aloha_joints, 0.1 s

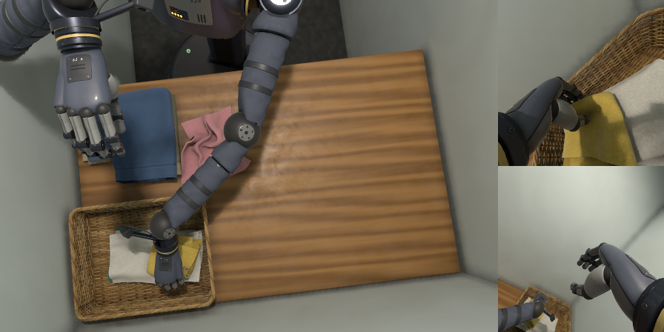R joints 114 13 -50 93 52 -92 50, 511 38 603, 57 23 -79, 73 30 61, 40, tips 15 19 124, 21 74 126, 4 74 126, -12 75 122, -27 76 109. L joints 76 0 -73 31 28 -52 56, 817 84 79, 23 5 -97, -96 -18 -23, 28, tips 15 -25 125, 21 -68 125, 4 -68 125, -13 -68 122, -28 -70 109. Torso joints 643. Base. Camera 559 264 1169, -9 -2 -100, -24 97 0
[1.328, 0.004, -1.269, 0.547, 0.497, -0.902, 0.971, 0.29, 0.015, -0.025, 0.125, 0.021, -0.068, 0.125, 0.004, -0.068, 0.125, -0.013, -0.068, 0.122, -0.028, -0.070, 0.109, 1.992, 0.221, -0.870, 1.628, 0.912, -1.608, 0.868, 0.41, 0.015, 0.019, 0.124, 0.021, 0.074, 0.126, 0.004, 0.074, 0.126, -0.012, 0.075, 0.122, -0.027, 0.076, 0.109, 0.643, 0.000, 0.000, 0.000]

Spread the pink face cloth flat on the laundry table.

[1.326, 0.002, -1.274, 0.541, 0.482, -0.888, 0.983, 0.36, 0.015, -0.023, 0.125, 0.021, -0.070, 0.125, 0.004, -0.070, 0.125, -0.013, -0.071, 0.122, -0.028, -0.072, 0.109, 1.992, 0.221, -0.870, 1.628, 0.912, -1.608, 0.868, 0.41, 0.015, 0.019, 0.125, 0.021, 0.074, 0.126, 0.004, 0.075, 0.126, -0.012, 0.075, 0.122, -0.027, 0.076, 0.109, 0.643, 0.000, 0.000, 0.000]
